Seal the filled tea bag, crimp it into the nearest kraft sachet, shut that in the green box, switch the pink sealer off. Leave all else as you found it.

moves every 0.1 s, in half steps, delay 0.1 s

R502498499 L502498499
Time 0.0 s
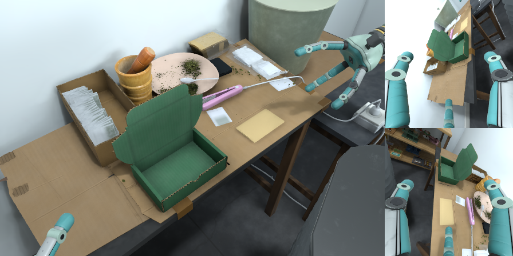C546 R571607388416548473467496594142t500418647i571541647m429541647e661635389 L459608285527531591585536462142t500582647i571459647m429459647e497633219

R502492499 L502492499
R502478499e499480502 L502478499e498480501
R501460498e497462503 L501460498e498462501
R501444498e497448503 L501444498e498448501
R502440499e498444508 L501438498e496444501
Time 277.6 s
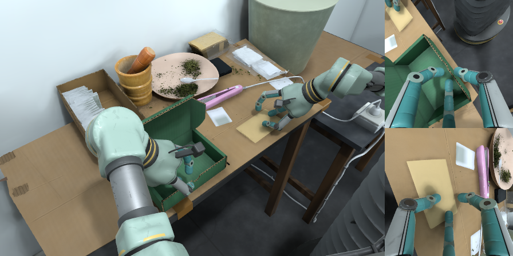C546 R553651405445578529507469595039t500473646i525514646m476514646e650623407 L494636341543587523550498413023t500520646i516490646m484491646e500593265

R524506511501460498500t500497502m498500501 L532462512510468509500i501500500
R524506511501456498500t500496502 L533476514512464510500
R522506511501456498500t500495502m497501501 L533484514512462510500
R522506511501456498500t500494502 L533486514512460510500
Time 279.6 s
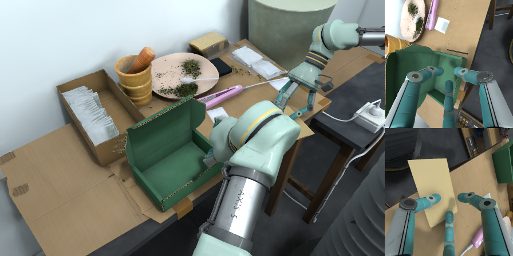C546 R567651408456578456411469534041t500473646i525514646m475516647e663601426 L514623352482579559594531487026t500521646i518489646m482490646e505598254

R521510498501464498500
R520510497501472498500t500489503m497496500
R513510498502482499500t500488503
R511508499m498496500
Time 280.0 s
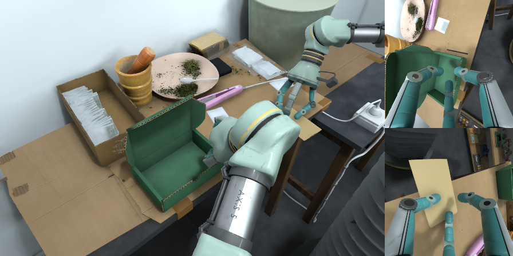C546 R570651408466578447406468514041t500473646i525514646m475515647e659599426 L514623352482579559594531487026t500521646i518489646m482490646e505598254

R509504498t500488503
R509496498
R509482498t500488503
R507468498m500500501
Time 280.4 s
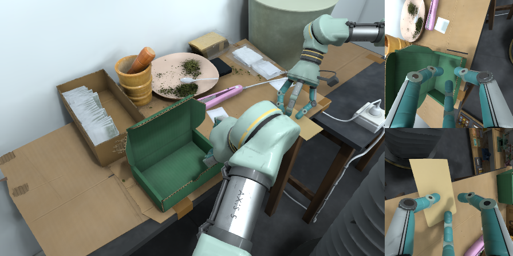C546 R570650408468578447406469510042t500471647i525514646m474512646e658599427 L514623352482579559594531487026t500521646i518489646m482490646e505598254

R505464497t500495501m502502500
R502468499500500500500t500508498i497498499m505501499
Rt500515496i493496498m509498497
Rt500507498i499500500m503500500
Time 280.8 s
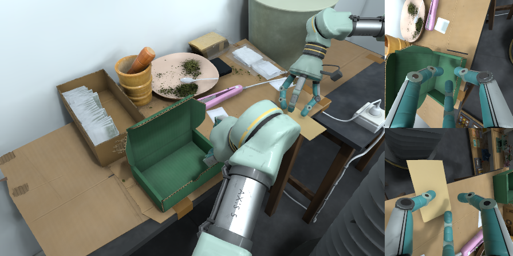C546 R571645408469579447405469510046t500463649i524514646m475513647e659596428 L514623353482579559594531487026t500521646i518489646m482490646e505597254

Rt500502499i502502501m498502501
hold
hold
hold
